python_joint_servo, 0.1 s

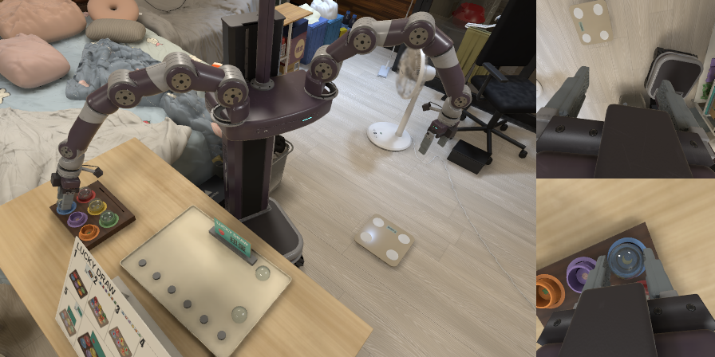R joints 103 67 24 50 28 17 -45, -39 -773 63, 5 -42 -91, -99 -11 0, 47. L joints 43 40 21 78 0 41 -43, 397 502 194, 0 0 -100, 0 -100 0, 94. Torso joints 806. Base. Camera 933 -576 1023, -58 37 -73, 48 87 7
right.servo_j([1.792, 1.170, 0.413, 0.879, 0.497, 0.295, -0.778])
right.gripper.move(0.047)
left.servo_j([0.750, 0.699, 0.361, 1.367, 0.000, 0.716, -0.750])
left.gripper.move(0.094)
torso.move(0.806)
base.move(0.000, 0.000, 0.000)

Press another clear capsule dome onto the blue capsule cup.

right.servo_j([1.791, 1.209, 0.407, 0.850, 0.504, 0.292, -0.784])
right.gripper.move(0.037)
left.servo_j([0.748, 0.696, 0.362, 1.370, -0.001, 0.714, -0.748])
